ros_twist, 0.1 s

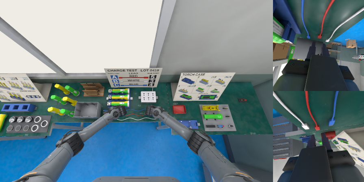R 366 -249 846, 1 -71 -71, 100 2 0, 25. L 362 260 846, -1 71 -71, -100 -1 0, 22. Base. Head 0 69. Camera 216 0 1787, 36 0 -93, 0 -100 0

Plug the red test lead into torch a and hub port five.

right_twist: {linear: {x: 0.000, y: 0.005, z: -0.055}, angular: {x: 0.00, y: 0.00, z: 0.00}}
right_gripper: {position: 0.025}
left_twist: {linear: {x: 0.000, y: -0.005, z: -0.055}, angular: {x: 0.00, y: 0.00, z: -0.04}}
left_gripper: {position: 0.022}
cmd_vel: {linear: {x: 0.000, y: 0.000}, angular: {z: 0.00}}
head: {pan: 0.00, tilt: 0.00}
